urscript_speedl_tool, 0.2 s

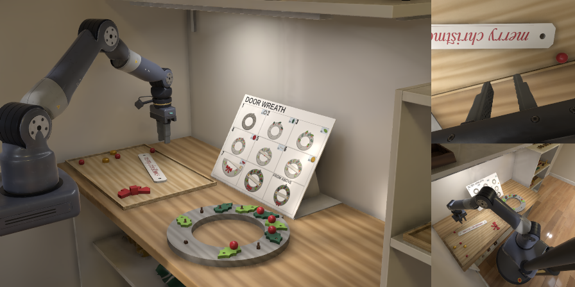R -200 568 1858, 0 100 -1, -57 1 82, 33. Base. Camera 1460, -1 30 95, 100 3 0

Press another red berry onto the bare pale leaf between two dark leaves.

speedl(in_tool([-0.017, 0.253, 0.019, 0.00, 0.00, 0.00]), a=5)
rq_move(178)
set_base([0.000, 0.000, 0.00])
